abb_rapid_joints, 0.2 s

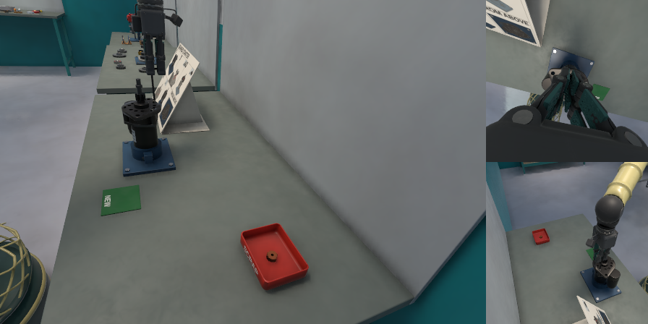R joints 146 19 28 88 -32 -70 35, 790 -179 275, -1 0 -100, -13 -99 0, 4. Torso joints 480. Base. Camera 608 -959 464, 47 70 -53, 86 -50 9
MoveAbsJ [146.2,18.9,27.8,88.4,-31.7,-70.3,34.9], vmax, fine, tool0;
g_MoveTo 4.2;
Set_torso [479.9];
Set_base [0.0,0.0,0.0];

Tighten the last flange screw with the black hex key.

MoveAbsJ [145.2,20.3,30.2,88.4,-34.1,-71.4,24.4], vmax, fine, tool0;
g_MoveTo 0.0;
